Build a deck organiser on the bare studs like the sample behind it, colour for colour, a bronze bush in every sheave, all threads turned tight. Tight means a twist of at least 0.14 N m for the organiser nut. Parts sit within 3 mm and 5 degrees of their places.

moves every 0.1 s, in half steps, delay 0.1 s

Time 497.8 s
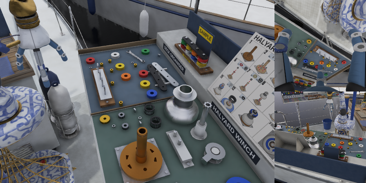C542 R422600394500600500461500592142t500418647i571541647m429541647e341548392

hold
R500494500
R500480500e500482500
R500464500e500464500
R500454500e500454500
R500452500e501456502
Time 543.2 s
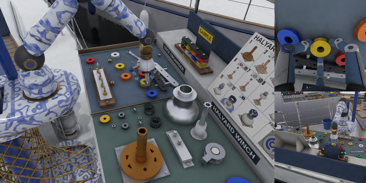C542 R509670466500600500487500599047t500469647i527516647m472516647e446556456

R442442470500494500500t500511496
R424454461500492500500
R416466458501492502500
R413472457499494503500
R411474456499494503500
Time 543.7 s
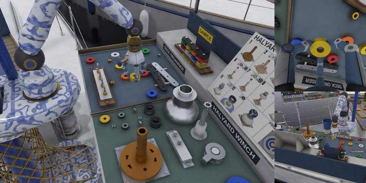C542 R493657459501600500481500598045t500470646i527515647m473516646e430543448

R410476454499492503500
R410480454499492503500
R413484457498494501500
R419488461500494500500
R436492468
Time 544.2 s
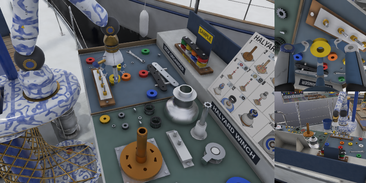C542 R470651447501600500476500597045t500470646i527515647m473516646e409534439

R457498479499498503500
R480500490
hold
hold
R500500500
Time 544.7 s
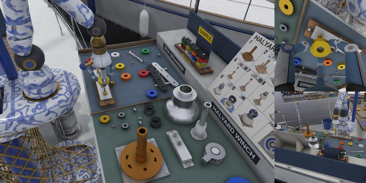C542 R460650442501600500473500596045t500470646i527515647m473516646e400532435

R500502500
R500514500497500504500
R500528500494500505500
R502542499495500503500
R500550500
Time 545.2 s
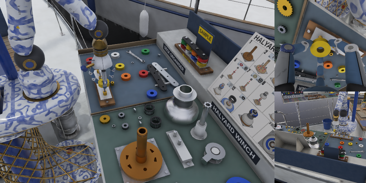C542 R460654442498600497473502596045t500470646i527515647m473516646e404533437

R500546500
R500536500i486491494m513492495
R500528500
R499526498
R499526498e523508516
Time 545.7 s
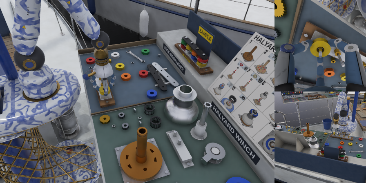C542 R460665442498600497473503596045t500470646i527515647m473516646e414535440

R498524501
hold
R500504500
hold
hold
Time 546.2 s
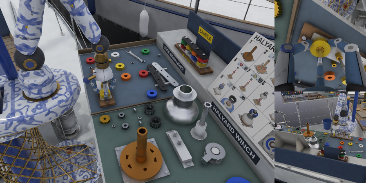C542 R460669442498600497473503596045t500470646i527515646m473515646e418537443

R500500500500506500500t500508497i489494496m510495497
R500500500500512500500t500503499i496498499m503498499
R500500500500516500500t500499500i500501500m499500500
R502498499498514501500t500499500i501501500m499500500
R502488499498508501500t500498500i501501500m498501500
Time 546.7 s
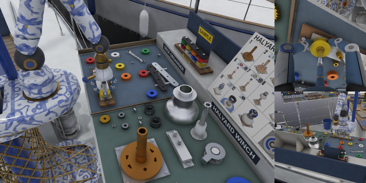C542 R460669442498600497482502598048t500468646i528515647m472516646e418537443

R500472500t500498500i502501500m498501500
R497442499t500494500i505503500m495503500
R500418500500502500500t500489500i509506500m491505500
R509414500501510497500t500486500i512508500m487507500
R521426501501520497500t500489500m490506500
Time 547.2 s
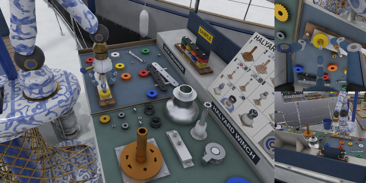C542 R460655442499600497486503599064t500460646i534519647m466520646e408533439

R542462504501528497500
R565498507500532496500
R578520510500534496500
R578526510500536496500
R577528508501536493500
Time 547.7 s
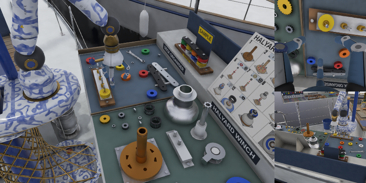C542 R475651444501600497513503599081t500451646i542524647m458524646e410534440

R579528507503536492500
R577528508503536492500
R577528508501534493500
R578528510503534492500
R579528509503536492500
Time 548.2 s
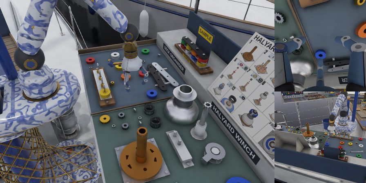C542 R495658446505600497545500589081t500451646i542524647m458524646e428542447

R577528508503536492500
R572526508503532492500
R560520505504522494500
R544516504503512496500
R523508502
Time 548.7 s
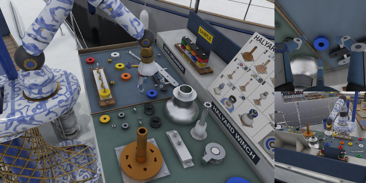C542 R514665447509600498567495574081t500451646i542524647m458524646e443552452

hold
hold
hold
R502522499t500503500i498499500m503499500
R505544497t500505500i496497500m504497500
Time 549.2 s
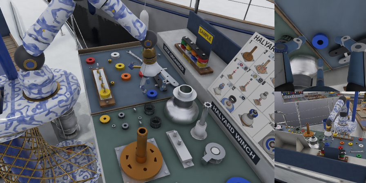C542 R516666448510599498568495574081t500451646i542524647m458524646e445554452

R505544497t500505500m504497500
R502532499t500505500i496497500m504497500
R500516500t500505500i495498500m504498500
Rt500505500i495498500m504498500
R500500500t500505500i495498500m504498500
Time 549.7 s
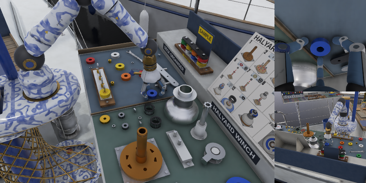C542 R516674448510600498568495574068t500459647i537521647m463521646e449558453

Rt500505500i495497500m504498500
Rt500505500i495497500m504498500
Rt500505500i495497500m504498500
Rt500505500i495497500m504498500
R500498500t500505500i495497500m504498500
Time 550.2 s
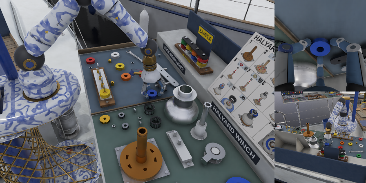C542 R516675448510599498568495574054t500466647i530518647m469518646e449558453

R500490500t500505500i495497500m504498500
R500478500500504500500t500501500i499499500m501500500
R494454501501524502500t500504499i494496498m505497499
R484436503504550503500t500508497i489493496m510494497e464474522
R461438505506574504500t500512496i485491494m514491495
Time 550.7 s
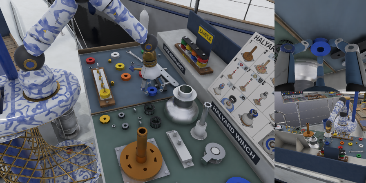C542 R516668448509600497576495565049t500469647i528516647m471517647e447556453

R438452509506590504500m514492495
R424466512504598505500
R416474513503600507500
R413478512502600508500
R413478512501600506500
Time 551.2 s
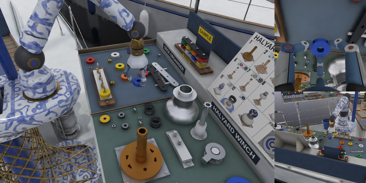C542 R497657451503600497599497485047t500470646i527516646m471516646e432547460

R411480513498600505500e433476518
R411482513498600505500e434480516
R413484512496600506500e435480508
R413484512494600507500e436482501
R413488512494598505500e436484500
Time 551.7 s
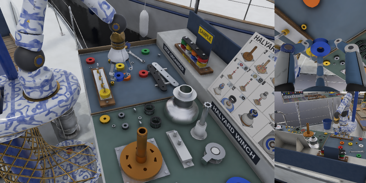C542 R474652454496600496547499412047t500470646i527516646m471516646e414540463

R413492512494592505500
R427494510494566505500
R448496507495536504500
R473500504496514502500
R491500500498504501500
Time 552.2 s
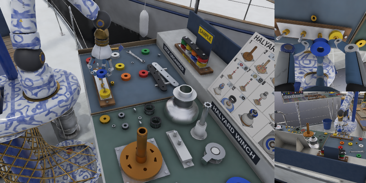C542 R455650457490599496489495401047t500470646i527516646m471516646e399536460

hold
hold
R503512501
R504526505502500499500
R504542503
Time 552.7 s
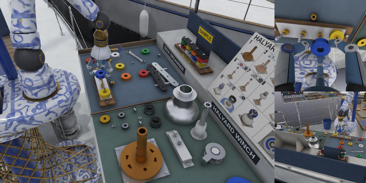C542 R455653457490599496488495401047t500470646i527516646m471516646e400537462

R502550499
R500546500
R500536500
R499528498
R499526498
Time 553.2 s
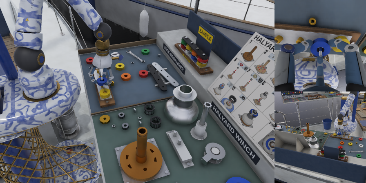C542 R456663457490599496488495401047t500470646i527516646m471516646e407541469

R500524500i488491495m514494495
R500522500
R500514500
hold
hold
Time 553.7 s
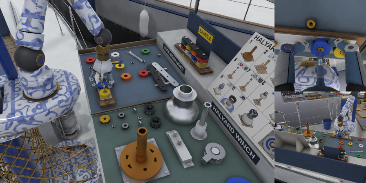C542 R456668457490599496488495401047t500470646i527515646m472517646e411543472

R500500500500494500500t500508497i490494496m510495497
R500500500500488500500t500503499i496498499m503498499
R500500500500484500500t500499500i501500500m499500500
R500498500500486500500t500499500i501500500m499501500
R501486502500492500500t500498500i502501500m499501500
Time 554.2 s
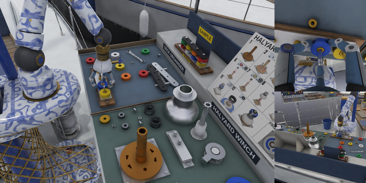C542 R455668457491599495497495400049t500469647i528516647m471517646e411543471

R500468500t500498500i502501500m498501500
R500436500t500493500i505503500m495503500
R501414502500496500500t500488500i509505500m490505500
R501414511502482499500t500485500i512507500m487507500
R503428525503466501500m491505500e464476438
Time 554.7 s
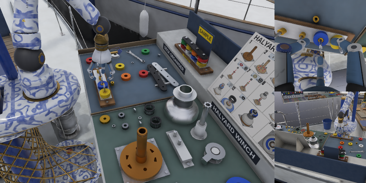C542 R456654458492600496502496400065t500459647i535520647m464521646e402537463

R506462550503454501500e486494484
R506496574504446500500
R507516585504444500500
R509520584504444500500
R509522584506444499500
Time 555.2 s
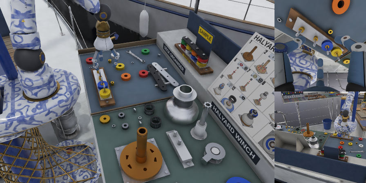C542 R458649474494600495546499411082t500451647i542524647m457525646e399536460

R510522586506444499500
R509522584506442499500
R507524585506442499500
R507522585506444499500
R510522586506444499500
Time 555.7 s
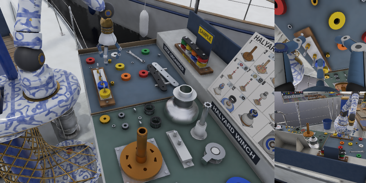C542 R460655499496600497587502451082t500451647i542524647m457525646e403543475

R510522586505442497500
R509522584504442498500
R507522585504444498500
R509524584504444498500e515536541
R509524584505444497500e514538540
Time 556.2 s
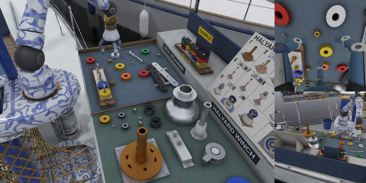C542 R462661520498600498600502496082t500451647i542524647m457525646e408550484

R507522581505448497500
R507516565504464498500
R505512548502480499500
R503506525
hold
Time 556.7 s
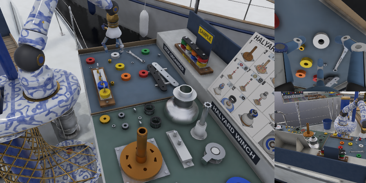C542 R464666537499600499595501530082t500451647i542524647m457525646e412559493

R502498499502500499500
hold
R500504500t500503500i497499500m503498500
R499524498t500505500i496498500m504497500
R499542498t500505500i496498500m504497500
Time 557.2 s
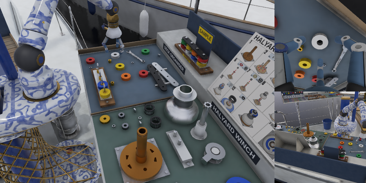C542 R464666537500600500595500530080t500452647i541524647m458524646e412560493

R499542498t500505500i496498500m504498500
R499532498t500505500i496498500m504498500
R500516500t500505500i496498500m504498500
Rt500505500i496497500m504498500
Rt500505500i496497500m504498500
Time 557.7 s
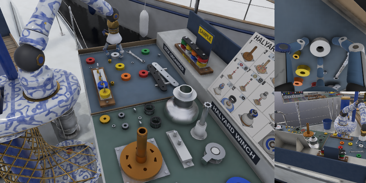C542 R464675537500600500595500530066t500460647i536521647m464521646e414564496

Rt500505500i495497500m504498500
Rt500505500i495498500m504498500
Rt500505500i495498500m504498500
Rt500505500i495497500m504498500
Rt500505500i495497500m504498500
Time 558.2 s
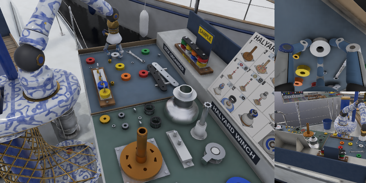C542 R464675537500600500595500530052t500468647i529517647m469518646e414564496

R500492500t500505500i495497500m504498500
R499478498t500500499i500500499
R499456494500492500500t500504499i494496498m504497499
R498438487500484500500t500508497i489493496m509494497
R493434461500474500500t500513496i484491494m513492495
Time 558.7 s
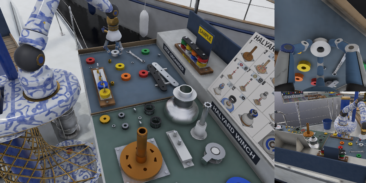C542 R464668536500600500594500534047t500470647i527516647m472516647e413561494

R486442434500468500500t500512496m514492495
R482452416500464500500i486491494
R481462409498462501500
R481470405498462501500
R481476403498464501500
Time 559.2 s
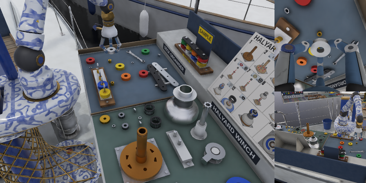C542 R460654515500600501577499564045t500471646i526516646m472516646e408543473

R480482401498464501500
R480486401498462501500
R480488401498462501500
R480492401498464501500
R481494403497464499500
